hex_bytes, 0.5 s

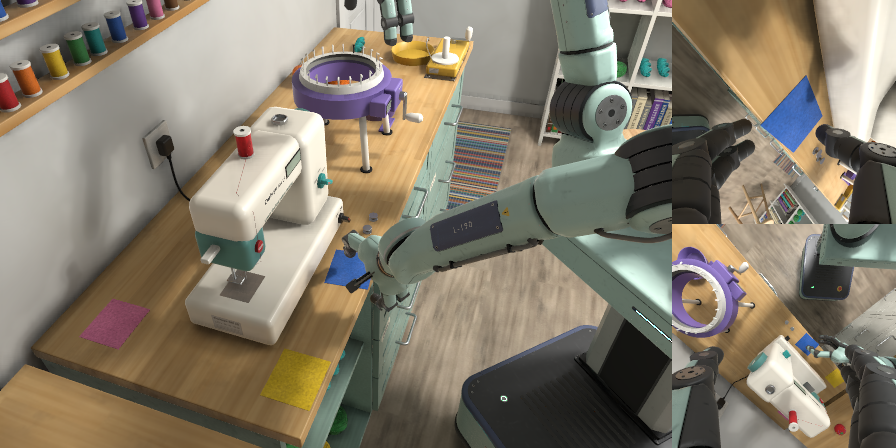R 52 345 964, 0 100 0, 42 0 -91, 152, tips 0 -92 177, 15 90 178, -15 90 178. L 31 786 758, -22 77 59, -57 -60 56, 82, tips 0 53 176, 15 -51 178, -15 -51 178. Camera 807, -3 65 76, 100 4 0

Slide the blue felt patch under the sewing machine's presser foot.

800800800800800800000800800800800800800800800800828794878800800800756800800800800800800800800800
